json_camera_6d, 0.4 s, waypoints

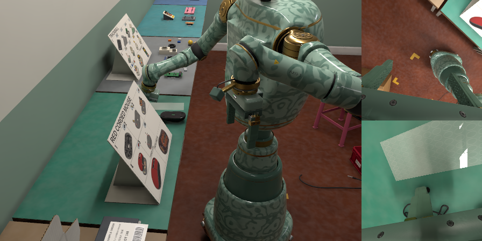R -179 -49 1745, -22 81 55, 97 23 5, 0. L 156 27 940, 1 84 54, -31 -51 80, 110. Base. Camera 903, -1 -85 -53
{"right": {"position": [-0.179, -0.049, 1.745], "rotation": [0.082, -0.544, 0.835, 0.972, 0.229, 0.053], "gripper": 0.000}, "left": {"position": [0.156, 0.027, 0.940], "rotation": [-0.951, 0.170, -0.259, -0.310, -0.507, 0.804], "gripper": 0.110}, "base": [0.000, 0.000, 0.000]}

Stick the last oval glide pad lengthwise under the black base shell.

{"right": {"position": [-0.144, -0.043, 1.743], "rotation": [0.079, -0.547, 0.834, 0.976, 0.212, 0.047], "gripper": 0.000}, "left": {"position": [0.156, 0.027, 0.940], "rotation": [-0.951, 0.169, -0.259, -0.310, -0.507, 0.804], "gripper": 0.110}, "base": [0.000, 0.000, 0.000]}
